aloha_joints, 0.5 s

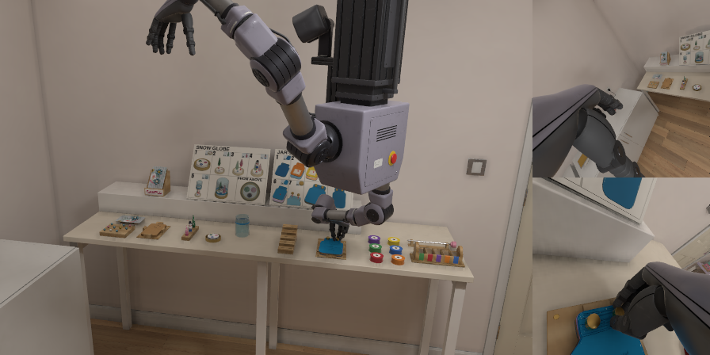R joints -2 9 78 -27 -85 107, 345 -451 892, -1 -1 -100, -22 -98 1, 12, tips 14 33 125, 21 59 126, 5 60 126, -12 43 55, -28 40 50. L joints 25 136 69 -43 93 166, 293 484 1753, 0 0 -100, -100 0 0, 96, tips 15 12 123, 26 -105 124, 5 -106 125, -16 -106 122, -40 -102 103. Torso joints 754. Base. Camera -720 1244 1783, 64 -71 -29, -74 -67 2
[0.429, 2.371, 1.207, -0.750, 1.619, 2.891, 1.00, 0.015, 0.012, 0.123, 0.026, -0.105, 0.124, 0.005, -0.106, 0.125, -0.016, -0.106, 0.122, -0.040, -0.102, 0.103, -0.043, 0.163, 1.361, -0.473, -1.486, 1.862, 0.12, 0.014, 0.033, 0.125, 0.021, 0.059, 0.126, 0.005, 0.060, 0.126, -0.012, 0.043, 0.055, -0.028, 0.040, 0.050, 0.754, 0.000, 0.000, 0.000]

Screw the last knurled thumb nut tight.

[0.429, 2.371, 1.207, -0.750, 1.619, 2.891, 1.00, 0.015, 0.012, 0.123, 0.026, -0.105, 0.124, 0.005, -0.106, 0.125, -0.016, -0.106, 0.122, -0.040, -0.102, 0.103, -0.146, 0.184, 1.455, -0.488, -1.294, 1.625, 0.25, 0.015, 0.027, 0.124, 0.023, 0.066, 0.125, 0.005, 0.066, 0.125, -0.012, 0.040, 0.060, -0.028, 0.039, 0.054, 0.754, 0.000, 0.000, 0.000]
